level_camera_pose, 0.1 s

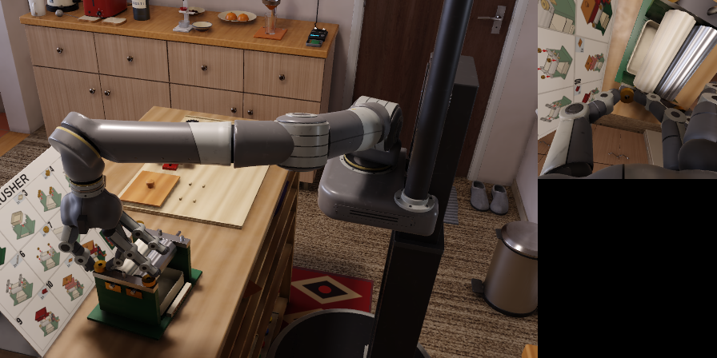R -314 732 828, 0 100 0, 100 0 1, 19, tips 0 -23 175, 30 123 158, 0 19 177, -30 115 165. Base. Camera 877, 2 53 85, 100 -4 0
R421683457500600500600500501019t500500500i500500500m500500500r500500500 B500500500

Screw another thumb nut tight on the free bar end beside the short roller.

R421683457500600500600500502019t500499500i500501500m500501500r500501500
